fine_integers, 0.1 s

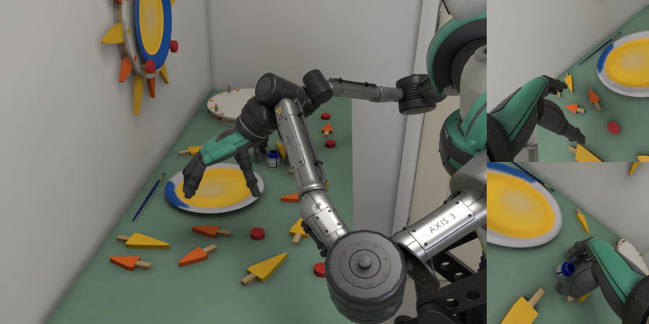R 490 -256 21, -1 0 -100, 98 -20 -1, 56, tips 15 11 125, 21 82 126, 4 82 126, -12 81 122, -28 84 109. L 532 95 131, 0 0 -100, -100 0 0, 96, tips 15 12 123, 21 -106 124, 4 -106 125, -13 -107 122, -28 -104 102. Base. Camera 331 878 603, 18 -87 -46, -98 -19 -3
48973,-25561,2107,-24370,-19800,109,5591,1467,1139,12471,2089,8241,12586,376,8219,12571,-1239,8122,12188,-2793,8444,10936,53192,9530,13062,22216,-22198,-18,9600,1510,1200,12309,2107,-10567,12423,401,-10621,12529,-1251,-10689,12155,-2811,-10439,10220,0,0,0

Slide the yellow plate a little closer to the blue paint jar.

48902,-25536,2177,-24371,-19802,106,5667,1476,1086,12470,2085,8281,12585,381,8245,12566,-1237,8297,12185,-2761,8461,10938,53187,9528,13062,22217,-22199,-15,9600,1510,1200,12309,2107,-10567,12423,401,-10621,12529,-1251,-10689,12155,-2811,-10439,10220,-2,-1,0
